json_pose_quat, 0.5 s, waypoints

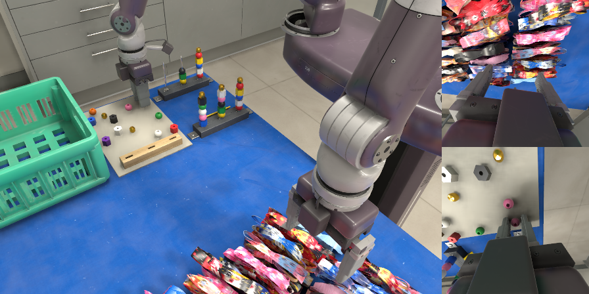R 394 -438 20, 0 0 -100, 1 -100 0, 26. L 373 178 107, 0 0 -100, 0 -100 0, 94. Base. Camera 650 329 566, -41 -61 -68, -83 56 0
{"right": {"position": [0.394, -0.438, 0.020], "rotation": [0.002, -1.000, -0.003, 0.001], "gripper": 0.026}, "left": {"position": [0.373, 0.178, 0.107], "rotation": [0.000, -1.000, 0.000, 0.001], "gripper": 0.094}, "base": [0.000, 0.000, 0.000]}

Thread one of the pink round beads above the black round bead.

{"right": {"position": [0.394, -0.438, 0.019], "rotation": [-0.001, -1.000, -0.003, -0.002], "gripper": 0.000}, "left": {"rotation": [0.000, -1.000, 0.000, 0.000]}}
